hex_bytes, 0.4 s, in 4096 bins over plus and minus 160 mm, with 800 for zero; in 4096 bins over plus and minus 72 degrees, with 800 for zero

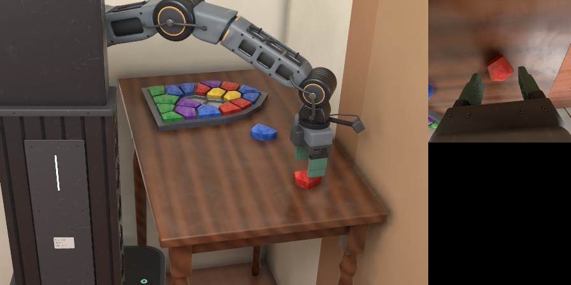R 239 846 1369, 0 100 -1, 26 -1 -97, 67. Base. Camera 1680, 1 50 86, 100 -3 0

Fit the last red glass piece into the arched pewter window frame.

8148288348067FC80D4AC800800800
